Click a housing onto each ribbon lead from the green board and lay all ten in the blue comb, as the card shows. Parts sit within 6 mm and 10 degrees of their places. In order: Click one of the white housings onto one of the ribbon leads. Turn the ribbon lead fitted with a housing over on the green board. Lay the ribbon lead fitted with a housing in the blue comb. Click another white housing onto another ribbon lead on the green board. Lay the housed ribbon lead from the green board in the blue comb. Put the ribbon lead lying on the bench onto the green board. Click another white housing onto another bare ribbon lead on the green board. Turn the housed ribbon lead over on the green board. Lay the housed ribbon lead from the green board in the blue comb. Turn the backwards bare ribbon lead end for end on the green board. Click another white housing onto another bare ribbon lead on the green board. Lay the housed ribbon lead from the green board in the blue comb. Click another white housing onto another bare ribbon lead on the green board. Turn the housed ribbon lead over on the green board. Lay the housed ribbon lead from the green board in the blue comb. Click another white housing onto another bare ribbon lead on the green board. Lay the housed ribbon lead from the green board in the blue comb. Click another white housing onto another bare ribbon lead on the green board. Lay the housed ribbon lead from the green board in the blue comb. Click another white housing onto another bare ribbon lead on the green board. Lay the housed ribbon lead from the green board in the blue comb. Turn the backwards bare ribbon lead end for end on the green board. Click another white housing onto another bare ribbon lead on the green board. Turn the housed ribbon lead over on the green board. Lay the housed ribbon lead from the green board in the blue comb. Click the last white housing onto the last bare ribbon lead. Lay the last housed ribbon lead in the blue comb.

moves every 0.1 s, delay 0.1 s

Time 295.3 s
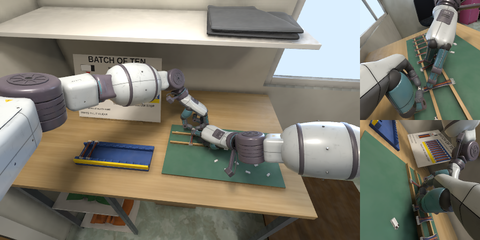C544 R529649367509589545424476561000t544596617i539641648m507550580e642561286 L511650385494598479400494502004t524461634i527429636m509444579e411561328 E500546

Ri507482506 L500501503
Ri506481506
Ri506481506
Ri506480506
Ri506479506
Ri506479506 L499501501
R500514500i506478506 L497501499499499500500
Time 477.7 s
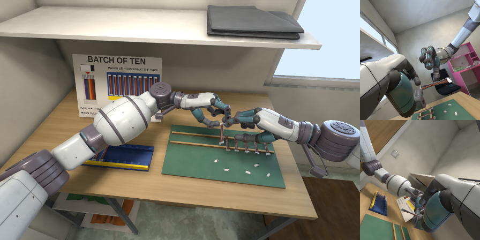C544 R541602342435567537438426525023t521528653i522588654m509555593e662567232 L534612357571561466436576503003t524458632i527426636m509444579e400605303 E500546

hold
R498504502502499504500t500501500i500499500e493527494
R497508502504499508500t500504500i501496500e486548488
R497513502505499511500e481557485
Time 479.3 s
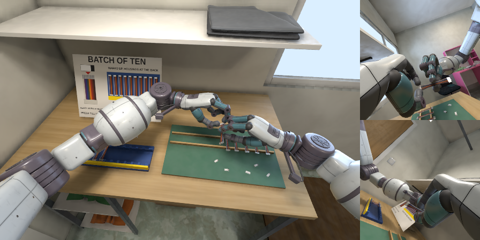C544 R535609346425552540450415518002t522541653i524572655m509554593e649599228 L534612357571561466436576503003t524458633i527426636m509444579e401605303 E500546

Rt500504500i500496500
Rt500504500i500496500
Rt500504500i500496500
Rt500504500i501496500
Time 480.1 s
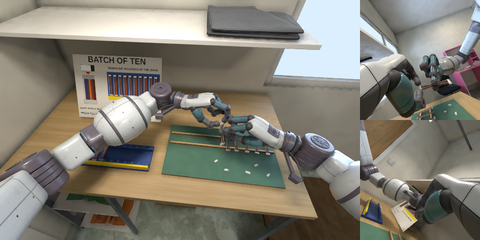C544 R535609346425552540450415518000t521548653i525566655m509555593e649599228 L534612357571561466436576503003t524458633i527426636m509444579e401605303 E500546

Rt501513496i502487495 Lt500499500i500501500
Rt501513496i502487495m500500496 Lt500501500i500499500
Ri502488496m500500496
Rm500500496 Lt500502500i500498500
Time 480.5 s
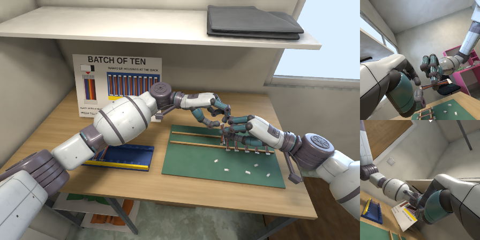C544 R535609346425552540450415518000t521549653i525565655m509554587e649599228 L534612357571561466436576503004t524458633i527425636m509444579e401605303 E500546

Rt502512496i502487495m500500496 Lt500504500i499496500m500501505
Li499496499m500502509
Rm500500496 Lm500502509
Lm499500507
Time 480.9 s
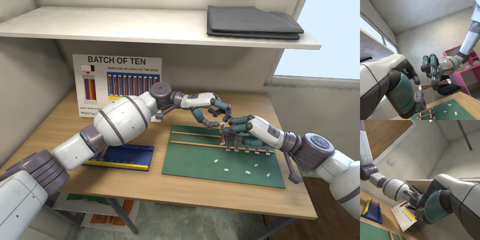C544 R535609346425552540450415518000t521549653i525565655m509554583e649599228 L534612357571561466436576503008t524462633i526421635m509446587e401605303 E500546

Rm500500497 Li500499500m499500505
Rm500501498 Lm500500504
hold
L496498501
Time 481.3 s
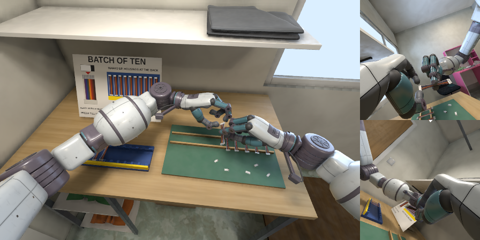C544 R535609346425552540450415518000t521549653i525565655m509555580e649599228 L534612357571561466436576503009t524463633i526420635m509446592e401605303 E500546

L490495504
L478495510500500501500
L463498516501500502500e481489499
L454504520503499506500e475482500
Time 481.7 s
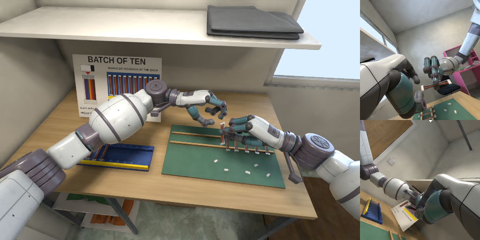C544 R535609346425552540450415518000t521549653i525565655m509555579e649599228 L525611361570563466435576504009t524463633i526420635m509446592e396603303 E500546

L453510520505498512500e471474503
R499500501500500498500 L457513518507498518500
R500502503499500494500e506490507 L459516517509498520500
R499504505498500489500e509481513 L463516516509498519500
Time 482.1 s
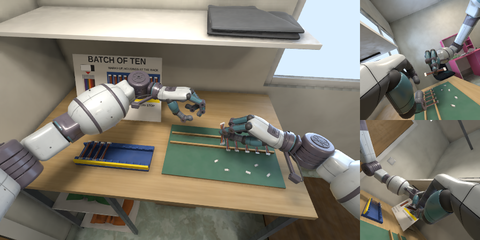C544 R535609346427555540447417518000t521549653i525565655m509555579e650597229 L506616369556579475420560508009t524463633i526420635m509446592e385592304 E500546

R498507507498500484500e513470520 L467516514507498517500
R498507510498501482500e515462527 L472514512506498515500
R499507511497501481500e514460529 L475514510506498514500
R499507510497501480500e510464529 L476514510506498513500
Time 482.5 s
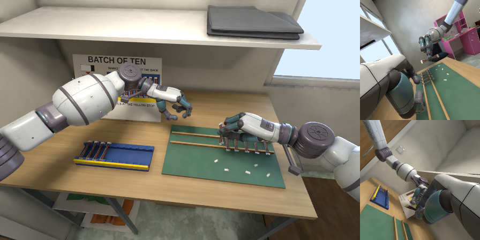C544 R535613350442572539430432521000t521549653i525565655m509555579e655585239 L493624374538591484409540510009t524463633i526420635m509446592e378583305 E500546

R499506509497501480500t503513496i502488496m500501499e505471528 L477512510506498513500
R498509509497501480500e500481528 L477516509506498513500
R498510511496501478500e495487531 L475516510506498514500
R497511513496500476500e489497534 L474517511506498514500
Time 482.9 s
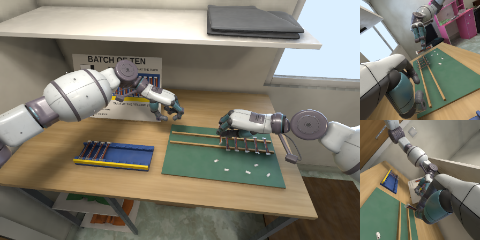C544 R535617354465587535414456525000t522549653i525565655m509556579e655576250 L483630378521597492403522510009t524463633i526420635m509446592e375577305 E500546

R496512515496501473500e482507539 L477516510506498513500
R495516515496501470500 L483514507504499510500
R495516517496502468500 L490507504503500506500
R495517516496502467500
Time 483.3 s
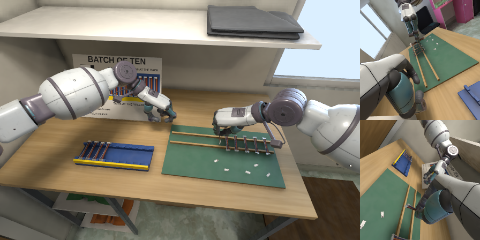C544 R535624360502595530404494527000t522549653i525565655m509556579e646580268 L475635382507600498401507510009t524463633i526420635m509446592e373574305 E500546

R494519515495501467500
R494520514495501467500
R494521514495501469500 L500500500
R494523514496501471500
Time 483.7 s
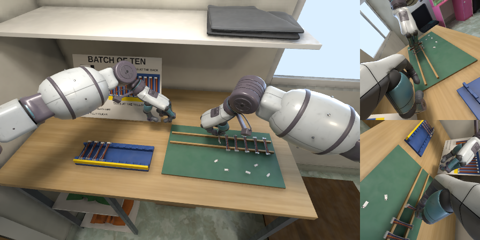C544 R535632366544587523412537528000t522549653i525565655m509556579e629583290 L474636382507600499401507510009t524463633i526420635m509446592e373574305 E500546

R496524511497500479500
R498523507
R500517502499500497500e494503503
hold
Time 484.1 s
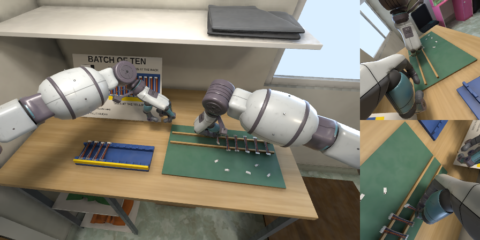C544 R534640369560578520420554527000t522549653i525565655m509556579e620585298 L474636382507600499401507510009t524463633i526420635m509446592e373574305 E500546

R500501500
hold
hold
hold
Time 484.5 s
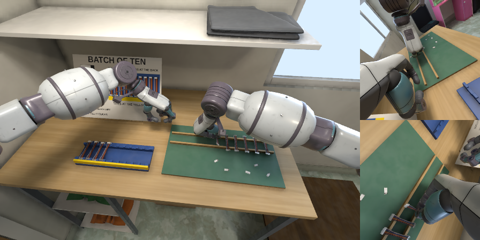C544 R534641369560578520420554527000t522549653i525565655m509556579e619585298 L474636382507600499401507510009t524463633i526420635m509446592e373574305 E500546

R500502499
R500504499
R500506499
R500506499501500501500
R500506498
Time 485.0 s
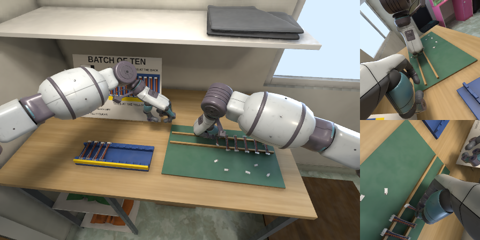C544 R534642369560578520420554528000t522549653i525565655m509556579e620586297 L474636382507600499401507510009t524463633i526420635m509446592e373574305 E500546

R500505499
hold
R500501500
hold
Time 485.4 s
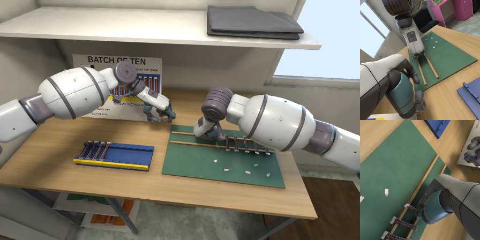C544 R534644369559578521420553528000t522549653i525565655m509556579e620586297 L474636382507600499401507510009t524463633i526420635m509446592e373574305 E500546

hold
R500499500t503509497i502491497
R500497500t501503499i501497499
R500496500t500499500i500501500
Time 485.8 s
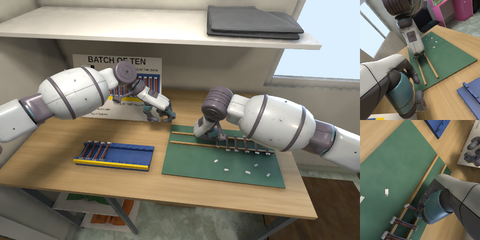C544 R534644369559578521420553528000t522548653i526565655m509556579e620586297 L474636382507600499401507510009t524463633i526420635m509446592e373574305 E500546

R500497500
R500498500t500499500
R500497500i500501500
R497498500t500497500i499503500
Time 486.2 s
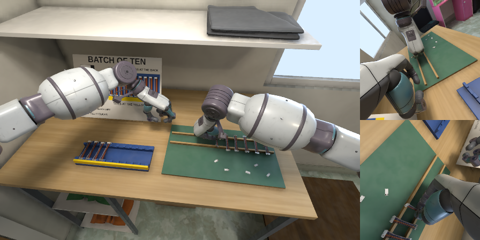C544 R534642369559578521420553528000t522547653i525567655m509556579e620586297 L474636382507600499401507510009t524463633i526420635m509446592e373574305 E500546

R494499501t500493500i499509499m500499504
R492500501t500490500i498511500m500498508
R493498501m500498509
R493489501t500497500m500500505
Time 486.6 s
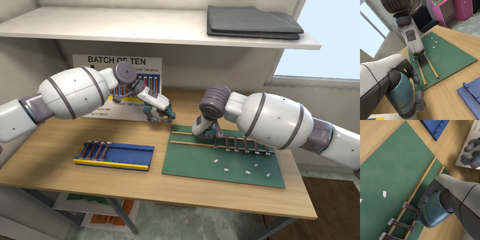C544 R532642369559578521420553528007t522538653i523577655m509554586e618586298 L474636382507600499401507510009t524463633i526420635m509446592e373574305 E500546

R494479501m500502504
R494473501m500500503
R494474501m500499504
R496484501m500500502
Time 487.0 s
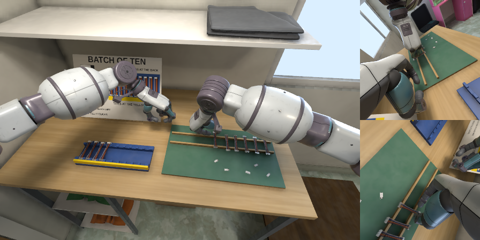C544 R529632369559578521420553528008t522537653i523578655m509554591e616583301 L474636382507600499401507510009t524463633i526420635m509446592e373574305 E500546

R499494500m500500502
hold
hold
R500500500
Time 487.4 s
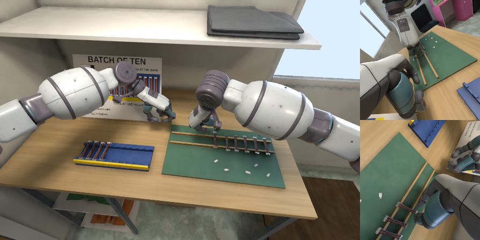C544 R529631369559578521420553528008t522537653i523578655m509554592e616583302 L474636382507600499401507510009t524463633i526420635m509446592e373574305 E500546

hold
R499500500
R499500501
hold
hold
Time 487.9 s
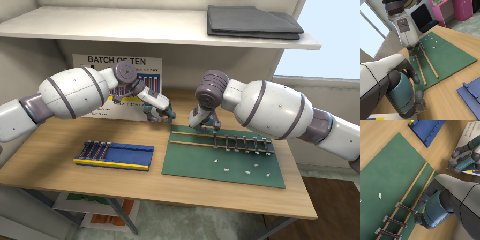C544 R528631370559578521420553528008t522537653i523578655m509554592e616583302 L474636382507600499401507510009t524463633i526420635m509446592e373574305 E500546

hold
Rt505502500i500506501m500500502
Rt534516496i499526501m499501517
Rt557538482i501563490m497537555
Rt556558462i507580473m495601552
Rt525567448i512564468m497624516
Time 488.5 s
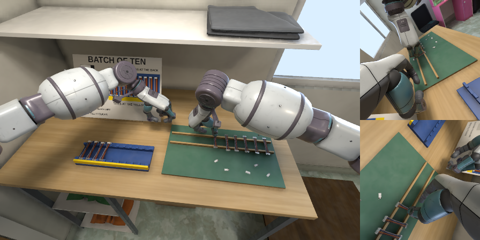C544 R528631370559578521420553528015t569561645i523624653m506570635e616583302 L474636382507600499401507510009t524463633i526420635m509446592e373574305 E500546

Rt492557455i511535476m501592481
Rt490530474i508514488
Rt494508493i504503497m502507494
Rt499494508i503491509m500476514
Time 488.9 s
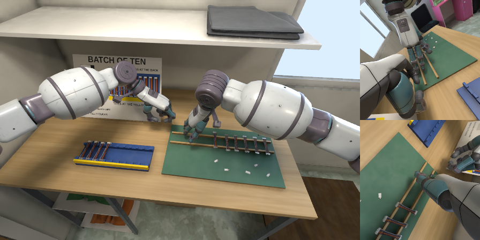C544 R528631370559578521420553528033t578625593i536675623m506683632e616583302 L474636382507600499401507510009t524463633i526420635m509446592e373574305 E500546

Rt491485518i503479517m500407518
Rt479479521i504475519m501374472
Rt469478515i502474516m502403430
Rt476489505i501482510
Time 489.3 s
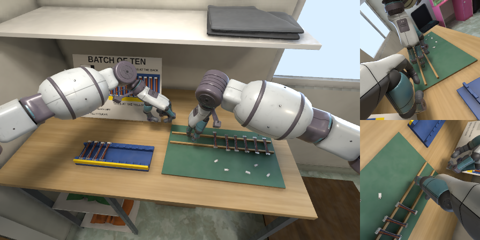C544 R528631370559578521420553528000t563607614i540652642m507566631e616583302 L474636382507600499401507510009t524463633i526420635m509446592e373574305 E500546

Rt488493502
Rt497496501i500495502m500500492
hold
R503497499500500501500 L505500500
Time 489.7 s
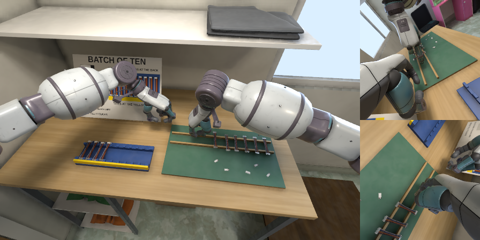C544 R528631370559578521420553528000t545597617i541637649m508549581e616583302 L474636382507600499401507510009t524463633i526420635m509446592e373574305 E500546

R508491499502501503500t500499500 L513500499
R521488497504503507500 L529500498
R539489494506505512500e546491463 L547500497e524502516
R554493491507506515500 L561501496e533503521
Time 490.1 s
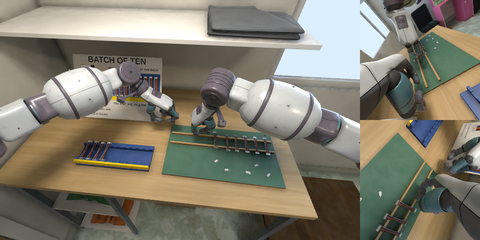C544 R534627369554581522417547532000t544596617i541636649m508549580e627581294 L483636381507600499401507510009t524463633i526420635m509446592e380575309 E500546

R561497490508506516500 L567502495e538503522
R562501490509507517500 L568505495e542505521
R561503490509507517500 L567506496e544506519
R561505490509507517500 L564511496e545508517
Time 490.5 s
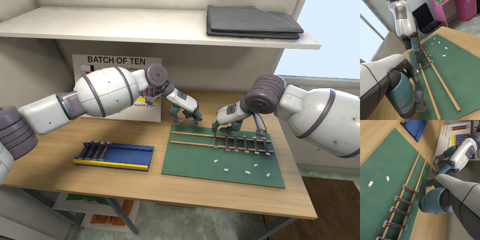C544 R557626365538588528413523544000t545596617i541636649m508549580e649574266 L509637380506600498401506510009t524463633i526420635m509446592e396577318 E500546

R562506490509507517500 L561516496e545510513
R561507490509507517500 L548520496e538511508
R559506490509506516500 L530520498e524510503
R549506492507505514500 L512515500
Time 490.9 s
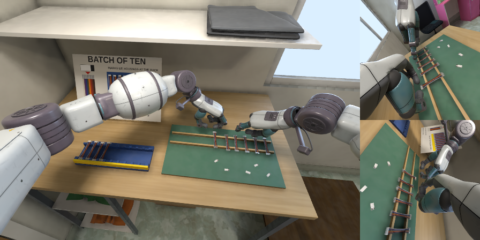C544 R580629361520591537416497554000t545596617i541636649m508549580e663558240 L531644378506600498401506510009t524463633i526420635m509446592e412580322 E500546

R535505494505504510500 L502508500
R520503497503503506500
hold
hold
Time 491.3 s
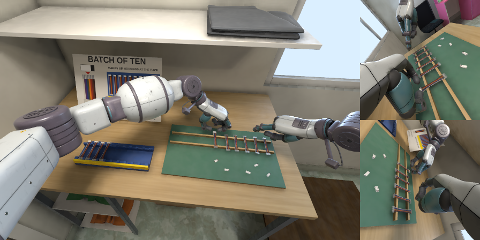C544 R593630359511590542420483557000t545596617i541636649m508549580e666551231 L534646378507600499401507510009t524463633i526420635m509446592e413581322 E500546

hold
R500500500
L501501501497499500500
L502503503491498501500
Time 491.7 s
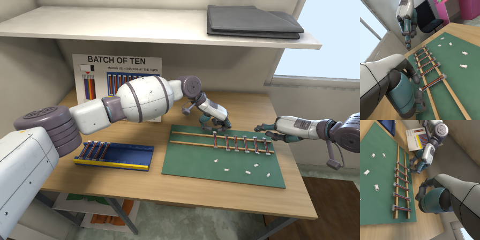C544 R593630359511590542420483557000t545596617i541636649m508549580e666551231 L534646378507600498401507509009t524463633i526420635m509446592e414581322 E500546

L503504504486498502500
L504504505484498502500
L504504504484498502500
L503505504485498502500
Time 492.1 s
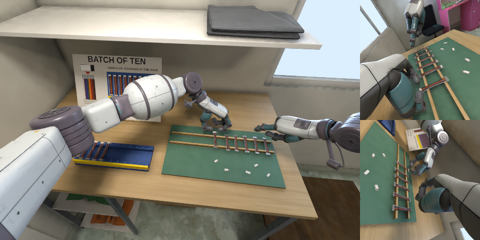C544 R593630359511590542420483557000t545596617i541636649m508549580e666551231 L535648379505597477400506505009t524463633i526420635m509446592e423583323 E500546

L503506503488498502500
L502508502
L501509501
L500506500
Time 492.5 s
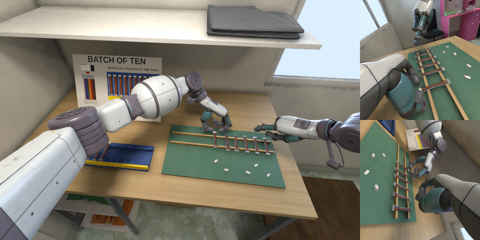C544 R593630359511590542420483557000t545596617i541636649m508549580e666551231 L536651379504594467400505503009t524463633i526420635m509446592e430584324 E500546

hold
hold
hold
Lt500497500i500503500
L499501501t500495500i500504500
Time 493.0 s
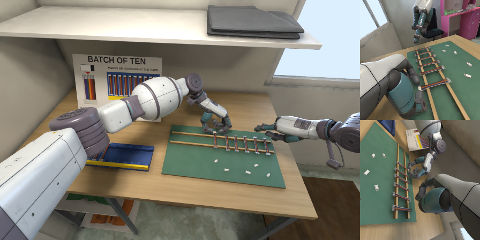C544 R593630359511590542420483557000t545596617i541636649m508549580e666551231 L536652379504594467400505503009t524462633i526420635m509446592e430584324 E500546

Li500504500
L500500500i501505500
Lt501498500
Li501505500
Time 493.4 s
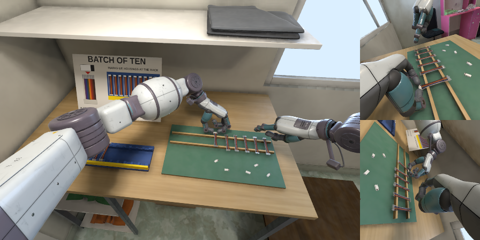C544 R593630359511590542420483557000t545596617i541636649m508549580e666551231 L536652379504594467400505503002t524458633i527426635m509446592e430584324 E500546

Lt501501499i500501499
Lt500499498i500502498m500500498
Lt500496497i500504497m500501496
Lt500495498
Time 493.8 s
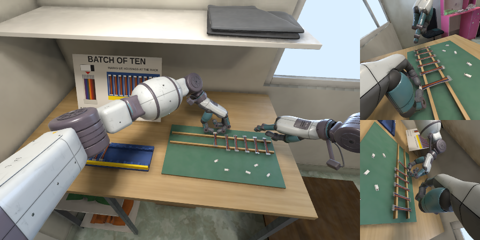C544 R593630359511590542420483557000t545596617i541636649m508549580e666551231 L536652379504594467400505503002t524459632i527427635m509446591e430584324 E500546

Lt501494498m500500496
Lm500500496
L499499500i501505498m500500496
L497492499m500500496e495493503
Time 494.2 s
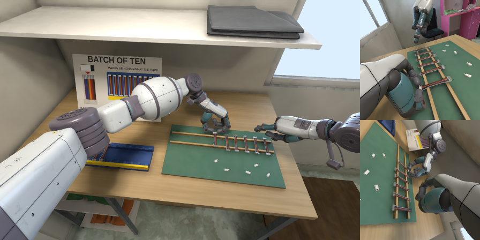C544 R593630359511590542420483557000t545596617i541636649m508549580e666551231 L536652379504594467400505503002t524459633i527427635m509446586e430584324 E500546

L491484499
L474475497m500500496
L457473492
L442474491501500500500e440490490
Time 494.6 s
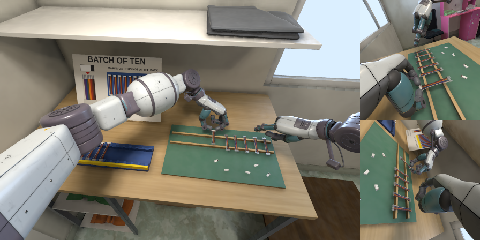C544 R593630359511590542420483557000t545596617i541636649m508549580e666551231 L528645378503595467400505503002t524458633i527427635m509446581e418581323 E500546

L436480489502501500500m500498498e437489486
L434486489502501500500e438491481
L434490489502501499500e442494477
L433492490502500499500e445494474
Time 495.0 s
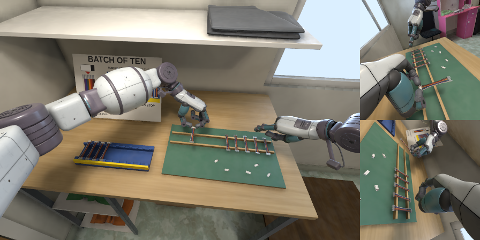C544 R593630359511590542420483557000t545596617i541636649m508549580e666551231 L503637374504596471400505503003t524458633i527427635m509445579e393577316 E500546

L433494489502500500500e448494472
L433497489502500500500e451494471
L433499488502501500500e454494469
L432501489502501500500e456493468
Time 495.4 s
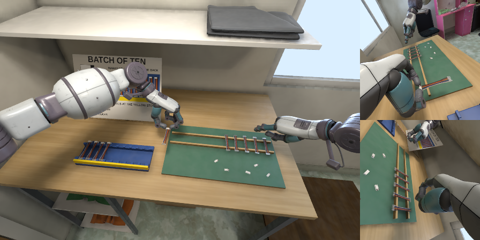C544 R593630359511590542420483557000t545596617i541636649m508549580e666551231 L476635370504597476400505503003t524458633i527427635m509445579e372575304 E500546

L432501490502501500500e460493467
L433505489502500500500e463494466
L434506489502500500500e466493466
L437511490e471495469
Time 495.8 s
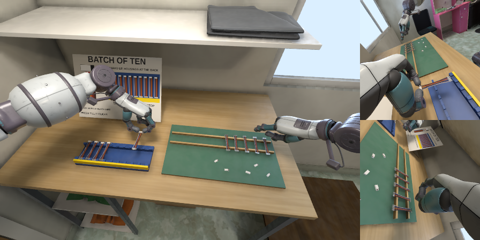C544 R593630360511590542420483557000t545596617i541636649m508549580e666551231 L449636366505598480400506504003t524458633i527427635m509445579e356572290 E500546

L442515491501501500500e477497473
L459516494e486499482
L476515497
L492511499
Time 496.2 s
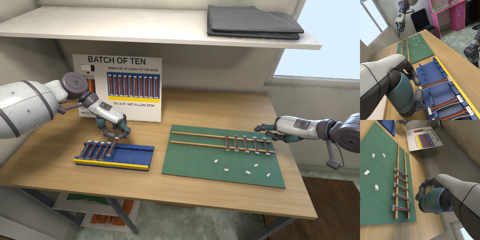C544 R593630360511590542420483557000t545596617i541636649m508549580e666551232 L428641362505598482400506505003t524458633i527427635m509445579e349571281 E500546

L498504500
hold
hold
hold
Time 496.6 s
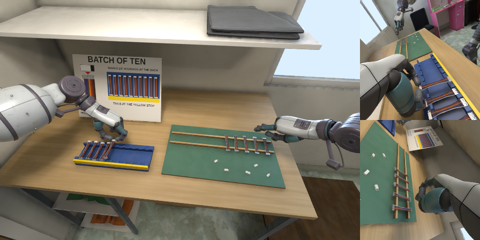C544 R593630359511590542420483557000t545596617i541636649m508549580e666551231 L427643362505598481400506505003t524458633i527427635m509445579e349572281 E500546

L500502500500498501500
L500504501499497503500
L499507501499496505500
L499508502500495505500
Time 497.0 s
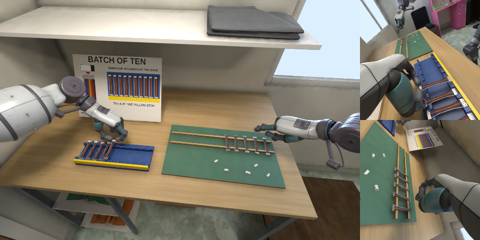C544 R593630359511590542420483557000t545596617i541636649m508549580e666551231 L426644362503598480400503502003t524458633i527427635m509445579e349572281 E500546

L499509501
L499507500500498502500
L500504500
L500501501501500500500
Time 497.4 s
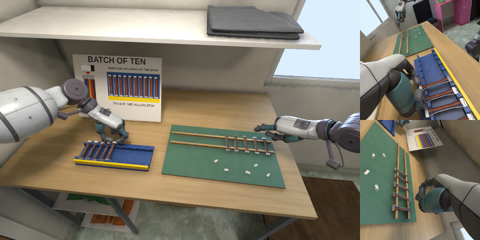C544 R593630359511590542420483557000t545596617i541636649m508549580e666551231 L426648362499598480400499498003t524458633i527427635m509445579e349572281 E500546

hold
hold
hold
L501501500
L501502500499501500500
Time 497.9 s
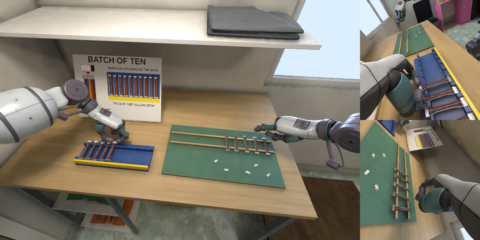C544 R593630359511590542420483557000t545596617i541636649m508549580e666551231 L426648363499598481400499498003t524458633i527427635m509445579e349572281 E500546

L501503500
L500502500
hold
hold
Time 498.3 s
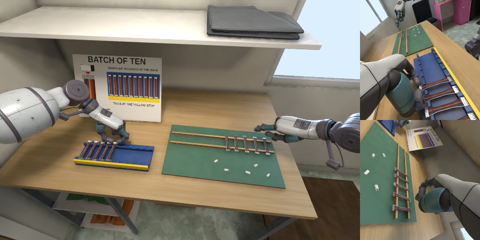C544 R593630359511590542420483557000t545596617i541636649m508549580e666551231 L426648363499598480400499499003t524458633i527427635m509445579e350573282 E500546

L500501500t500496499i501504499
Lt500499500i500501500
Lt500501500i500499500
hold
Lt500502500i500498500
